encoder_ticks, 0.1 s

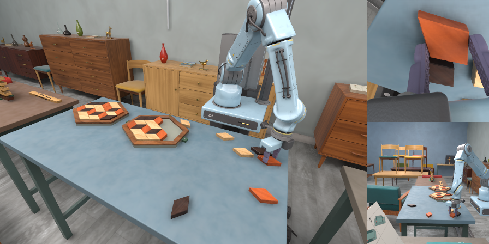R joints -25 43 20 118 -42 28 9, 401 288 26, 0 0 -100, 82 -57 0, 42. Torso joints 539. Base. Camera 1046 224 469, -78 -40 -49, -47 88 2
1760,2540,2271,3393,1575,2366,2155,42,539,0,0,2048

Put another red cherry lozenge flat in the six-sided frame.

1760,2540,2271,3393,1575,2366,2155,32,539,0,0,2048
